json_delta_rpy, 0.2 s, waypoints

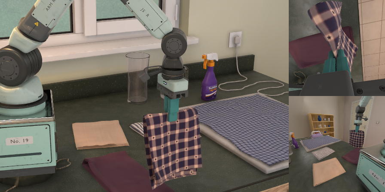R 434 -184 240, 0 1 -100, 27 -96 -1, 6. Camera 72 -1424 767, 21 92 -34, 98 -22 2

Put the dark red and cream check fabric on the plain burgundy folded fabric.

{"arm": {"position": {"x": -39.3, "y": -32.3, "z": 4.0}, "rotation": {"roll": 0.0, "pitch": 0.0, "yaw": 2.5}, "grip": 0.04}}
